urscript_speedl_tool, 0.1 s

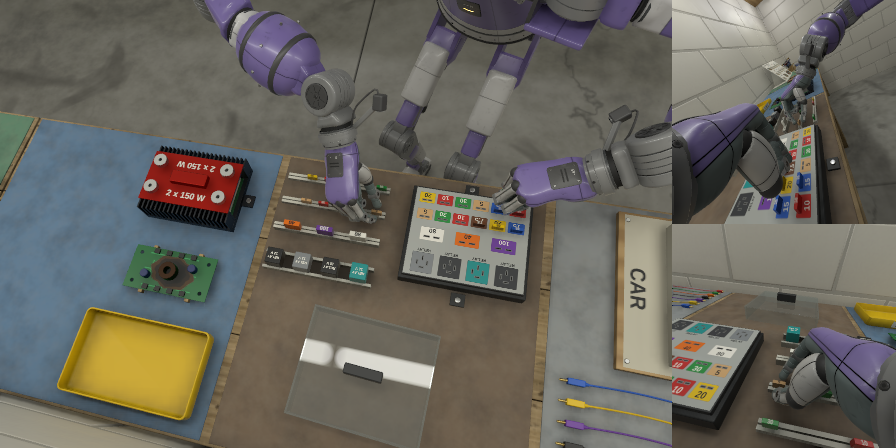R -7 804 353, 45 87 -20, -32 -5 -94, 5, tips 15 32 125, 16 62 125, 6 43 74, -10 40 66. L 207 742 337, -35 94 5, 93 34 12, 0, tips 21 -44 81, 17 -48 125, 6 -43 74, -10 -40 66. Base. Camera 827, -9 92 38, 100 9 0

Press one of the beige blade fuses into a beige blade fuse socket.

speedl(in_tool([0.000, 0.000, 0.000, 0.00, 0.00, 0.00]), a=5) # right
rq_move(255) # right
set_thumb([0.000, 0.020, 0.000]) # right
set_index([0.000, -0.020, 0.000]) # right
set_middle([0.000, 0.000, 0.000]) # right
set_ring([0.000, 0.000, 0.000]) # right
speedl(in_tool([0.000, 0.000, 0.000, 0.00, 0.00, 0.00]), a=5) # left
rq_move(255) # left
set_thumb([0.000, 0.000, 0.000]) # left
set_index([0.000, 0.000, 0.000]) # left
set_middle([0.000, 0.000, 0.000]) # left
set_ring([0.000, 0.000, 0.000]) # left
set_base([0.000, 0.000, 0.00])
